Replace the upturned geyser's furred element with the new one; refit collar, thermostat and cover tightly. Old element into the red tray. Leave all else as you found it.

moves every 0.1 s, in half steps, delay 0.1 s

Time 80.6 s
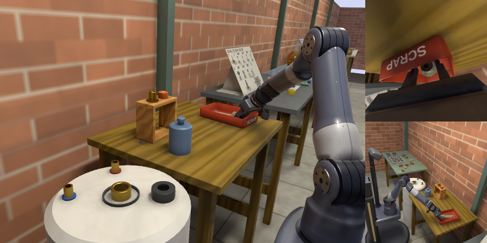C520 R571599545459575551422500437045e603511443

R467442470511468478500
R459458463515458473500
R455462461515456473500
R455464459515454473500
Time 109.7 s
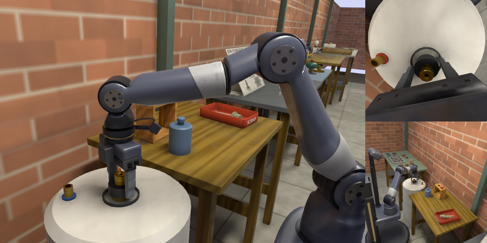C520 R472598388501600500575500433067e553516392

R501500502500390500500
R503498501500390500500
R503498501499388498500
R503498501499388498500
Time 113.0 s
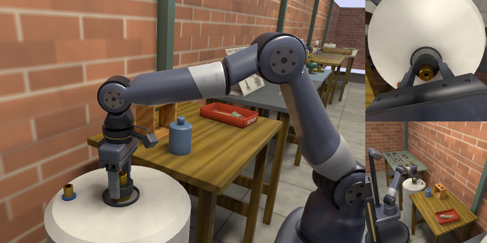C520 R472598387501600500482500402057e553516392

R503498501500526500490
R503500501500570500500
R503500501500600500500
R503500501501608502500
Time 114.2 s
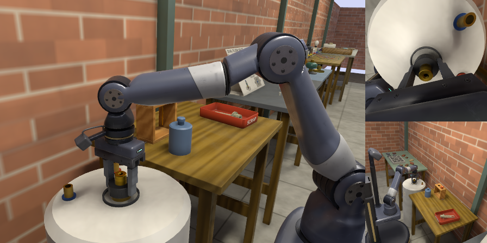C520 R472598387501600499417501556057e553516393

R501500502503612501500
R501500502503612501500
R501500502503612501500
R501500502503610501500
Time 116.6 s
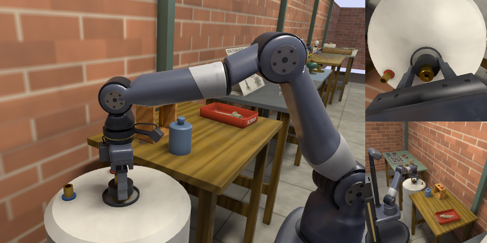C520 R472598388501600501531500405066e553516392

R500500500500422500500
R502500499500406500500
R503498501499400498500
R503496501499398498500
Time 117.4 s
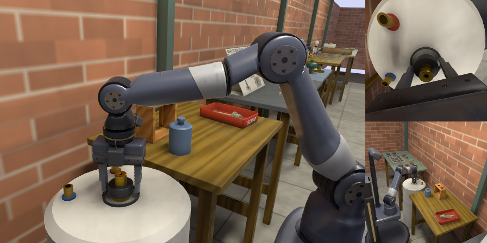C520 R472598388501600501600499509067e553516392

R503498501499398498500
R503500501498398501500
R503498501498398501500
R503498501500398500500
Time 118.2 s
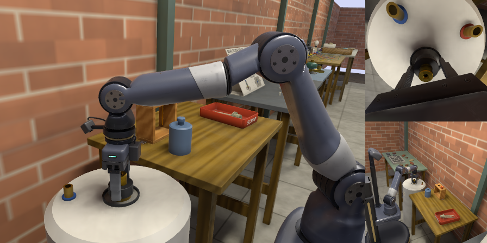C520 R472598387500600500496500600067e553516392

R503500501500398500500
R503498501500398500500
R503498501500398500500
R501498502500398500500
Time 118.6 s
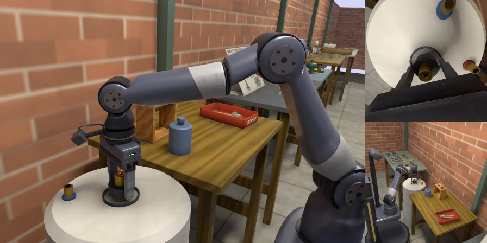C520 R472598388501600500428501569067e553516393

R502498499500404500500
R502498499500440500500
hold
hold
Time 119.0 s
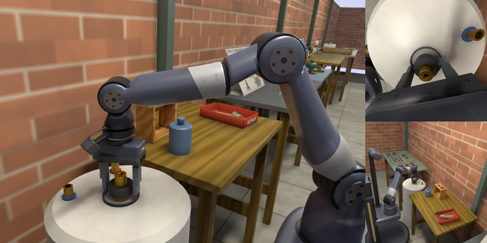C520 R472598387501600500402501521067e553516392

hold
R501498502500500500460
R501498502500500500460
R503500501500500500460
R503500501500500500490
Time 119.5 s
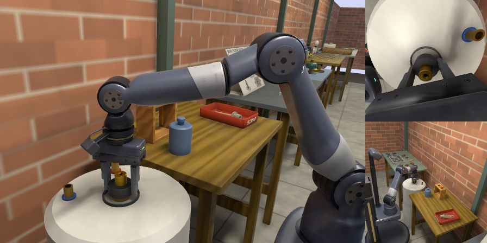C520 R472598388501600500402501521057e553516392

R503500501501524502490
R503500501501564502490
R503500501501592502500
R501500502501602502500
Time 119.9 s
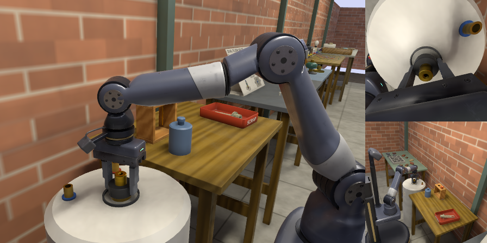C520 R472598388501600500409501541057e553516392

R501500502501602502500
R501500502501604502500
R501500502501604502500
R501500502503602501500
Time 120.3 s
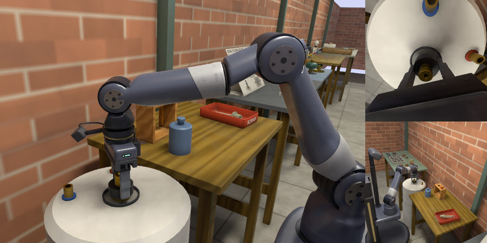C520 R472598387501600499463501593057e553516393

R501500502503602501500
R501500502503602501500
R501500502503604501500
R502500504504604500500
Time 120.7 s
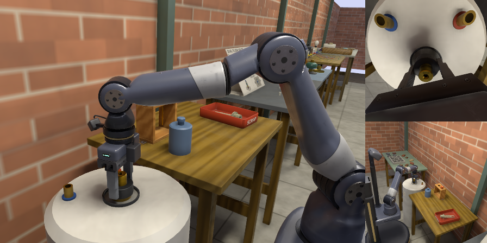C520 R472598387501600499538501593057e553516393

R502500504504604500500
R502500504504600500500
R502500504504600498500
R502500504504604498500
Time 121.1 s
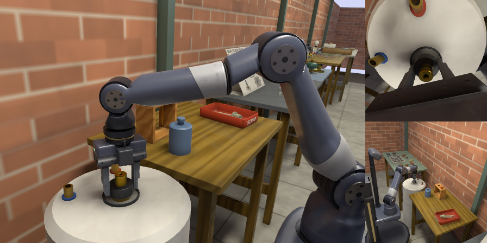C520 R472598387500600499591501541057e553516393

R502500504504588498500
R502500504504562498500
R502500504502542499500
R502500504501538497500
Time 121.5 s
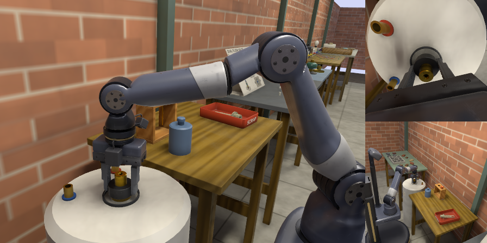C520 R472598387499600500598500479057e553516392

R502500504501530497500
R502498504502516499500
hold
hold
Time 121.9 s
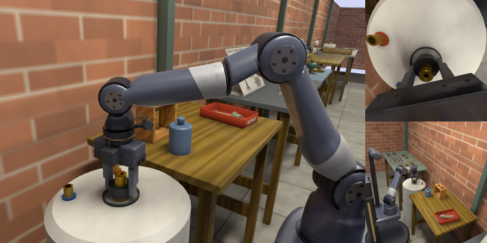C520 R472599387500600500592500460056e553516392

R502498504500516500500
R502498504500526500500
R502498504500522500500
hold
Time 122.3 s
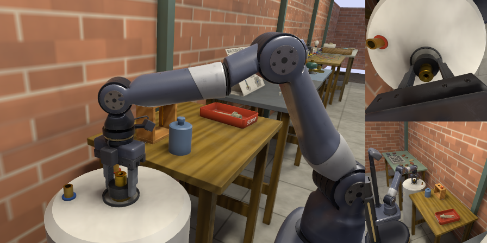C520 R472599387500600500588500453056e553516392

hold
R503498501500500500500
hold
hold
hold
R503498501500500500500
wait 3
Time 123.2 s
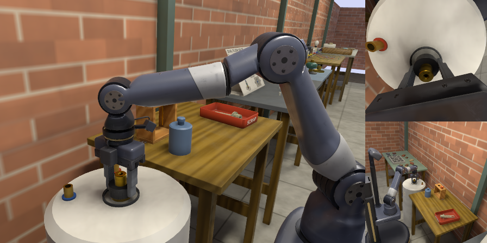C520 R472599387500600500587500450056e553516392

R503498501500500500514
hold
R501498502500504500500
R502498504
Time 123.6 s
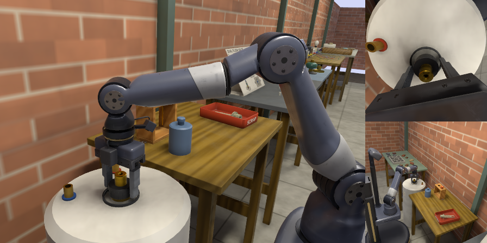C520 R472599387501600500587499450070e553516392

hold
hold
R502490499
R502454499
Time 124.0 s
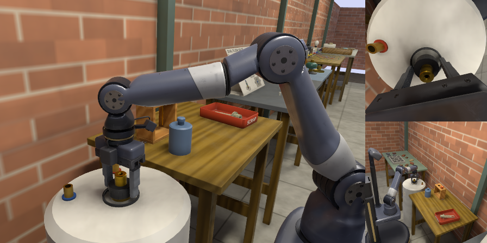C520 R472598388501600500586499449070e553516393

R502418504501500502500
R506410515504496503500
R508422532506492503500
R513446557512484505500
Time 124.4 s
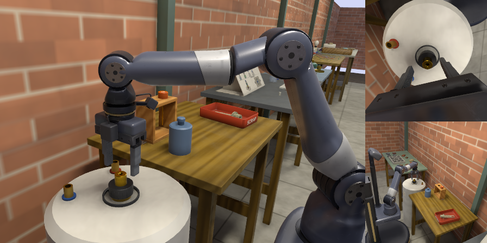C520 R472583390500600502587501450070e556514393

R516468578518476508500
R517478589519472510500
R519478588521472509500
R521478591523472508500
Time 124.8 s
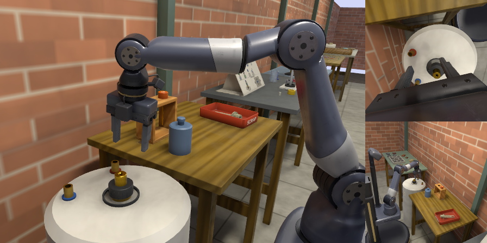C520 R475576406492599513594512467070e563509396

R519478592522472506500
R518478591522472506500
R518476591522472506500
R521476591522472506500
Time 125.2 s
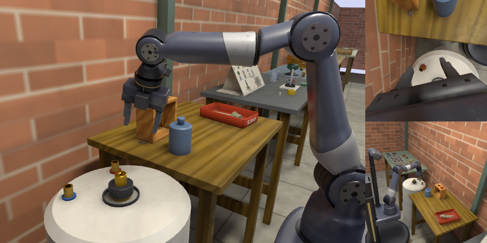C520 R479571426482595526597521491070e571505400

R519478592523472504500
R517478589523474504500
R519476588523474504500
R520476587522472502500
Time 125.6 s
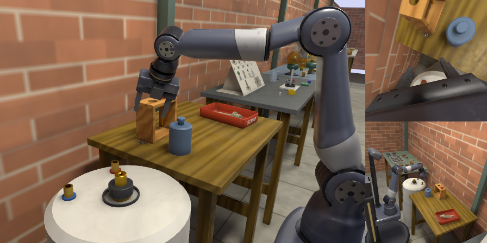C520 R482567446472589537596524515070e579503403

R519476588523472501500
R518478586523472501500
R518480586523472501500
R518482586522472499500
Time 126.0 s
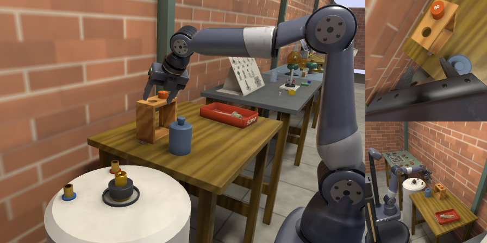C520 R486562465463582544590520539070e584502405

R517486584521472497500
R519490583521472497500
R519496583521472497500
R518500582521470497500
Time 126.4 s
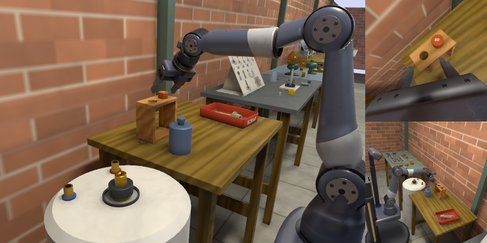C520 R489559483454575547579511560070e586501409

R516502575520472496500
R514502554514480497500
R507502530508488498500
R503500514
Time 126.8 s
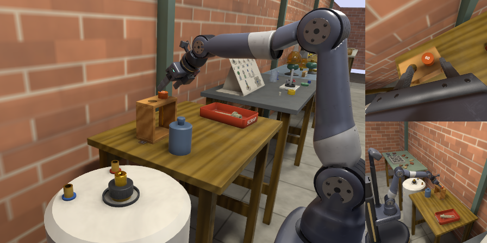C520 R492560497447570547568502574070e586503415

R501500506503498501500
hold
hold
hold
R484524516500502500482
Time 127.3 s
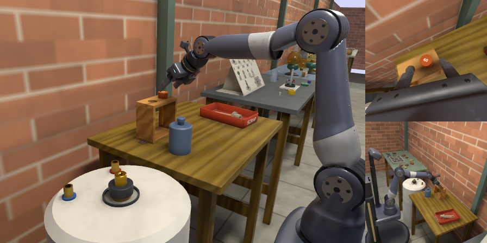C520 R492560499446569548566500575070e586503416

R467546532
R470542528
R485520515500500500500
R496504505
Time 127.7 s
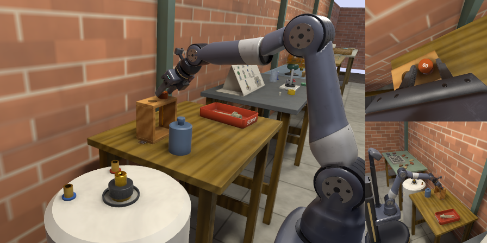C520 R487567503447570548567500574052e580506421

hold
hold
hold
R502500499500500500460
R501500497500500500460
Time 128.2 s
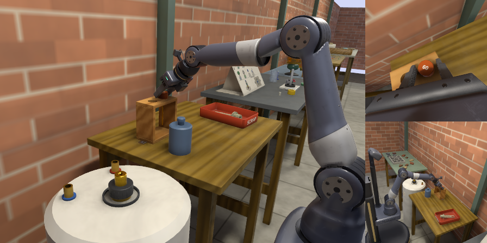C520 R486568504447570548567500574052e579507422

R501500497500500500460
R502498499500500500463
hold
hold
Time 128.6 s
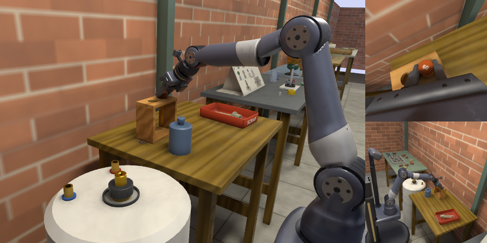C520 R486568504447570548567500574036e579507421

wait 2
R502458499
R502416499
R504398498
R502400499
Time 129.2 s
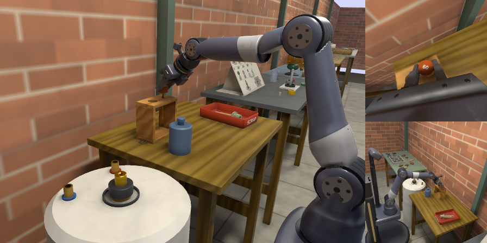C520 R486560504447570548567500574036e580506420

R502400499
R500406491500498500500
R494430460500494500500
R488458424500488500500
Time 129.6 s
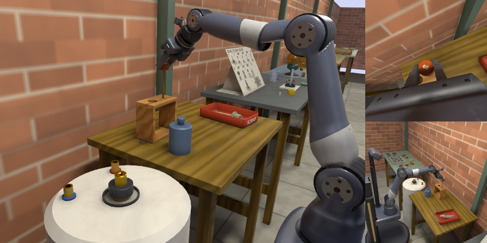C520 R486539503447570547567500575036e581505420

R485482403501484502500
R486496396500482500500
R485504394500482500500
R485508394500482500500
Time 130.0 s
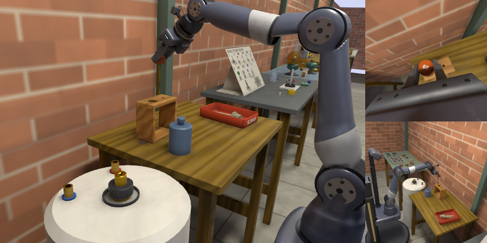C520 R483533484442570542558500581036e586502411

R485512394498480501500
R485514394498480501500
R486518396500480500500
R485518394499478498500
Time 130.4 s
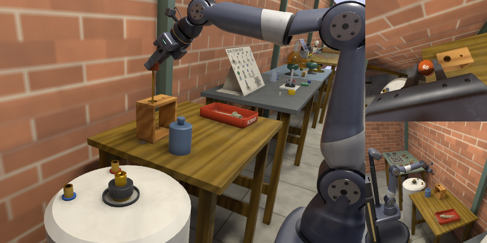C520 R480536461436570533546500589036e592499403

R486518396497478499500
R486516396498478501500
R486518396500478500500
R486518396500478500500
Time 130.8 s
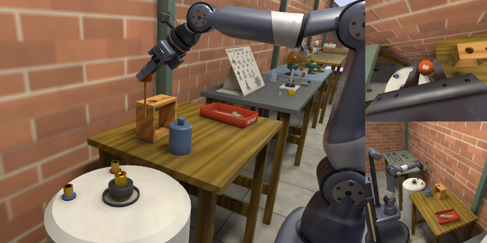C520 R476540438432570522532500595036e597498399

R485518394500476500500
R485518394498476501500
R487520398498476501500
R486522396500476500500
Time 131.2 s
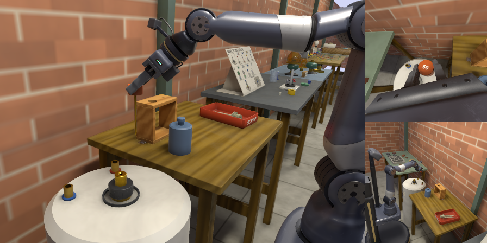C520 R473544415429570511515500599036e598498397

R487528398500478500500
R488534404498480501500
R494528435497486499500
R498516462499492498500
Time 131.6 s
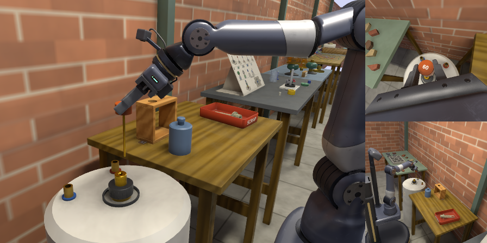C520 R470551393428570500499500600036e596498395

R500506484500496500500
R500502496
hold
R501498502
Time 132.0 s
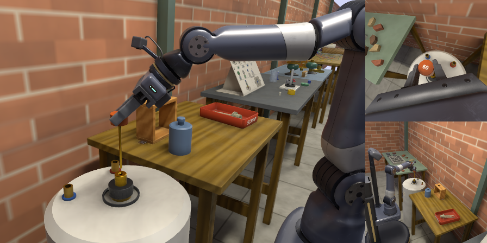C520 R470553387429570496495500600036e595499394

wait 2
R503518501
R503538501
R503552501
R503560501
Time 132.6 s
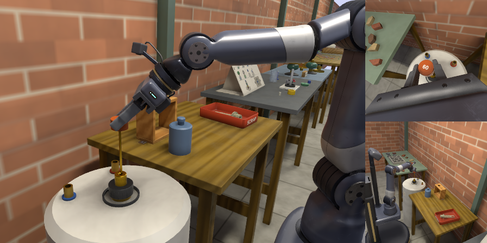C520 R470557387429570496495500600036e594499394

R503572501
R501580502500498496500
R501580502
R501578502
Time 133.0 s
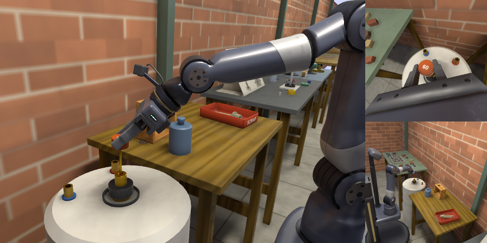C520 R470569387428569496495500600036e591499394

R503570501
R503560501
R503550501
R503542501
